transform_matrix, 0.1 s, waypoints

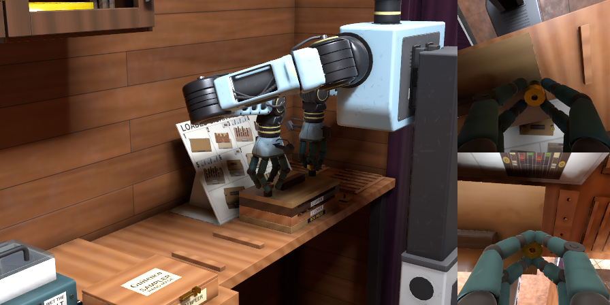R 332 -171 110, 0 -1 -100, 6 -100 1, 0, tips 21 -4 127, 19 6 130, -19 1 127, -19 -4 129. L 334 66 112, 1 0 -100, 30 95 0, 19, tips 19 18 131, 19 -18 131, -19 -18 131, -19 18 131. Base. Camera -542 1417 617, 58 -78 -25, -80 -60 -1
right matrix: 0.998 0.062 -0.001 0.332 0.062 -0.998 -0.005 -0.171 -0.002 0.005 -1.000 0.110; gripper: 0.000; thumb: 0.021 -0.004 0.127; index: 0.019 0.006 0.130; middle: -0.019 0.001 0.127; ring: -0.019 -0.004 0.129
left matrix: -0.955 0.297 0.006 0.334 0.297 0.955 0.002 0.066 -0.005 0.004 -1.000 0.112; gripper: 0.019; thumb: 0.019 0.018 0.131; index: 0.019 -0.018 0.131; middle: -0.019 -0.018 0.131; ring: -0.019 0.018 0.131
base: 0.000 0.000 0.000

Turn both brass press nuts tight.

right matrix: 0.999 0.046 0.003 0.333 0.046 -0.999 -0.003 -0.168 0.003 0.003 -1.000 0.113; thumb: 0.019 0.016 0.114; index: 0.019 -0.030 0.099; middle: -0.019 -0.029 0.102; ring: -0.019 0.030 0.101
left matrix: -0.959 0.284 0.006 0.334 0.284 0.959 0.001 0.066 -0.006 0.002 -1.000 0.112; index: 0.019 -0.017 0.131; ring: -0.019 0.018 0.132
base: 0.001 0.000 0.001
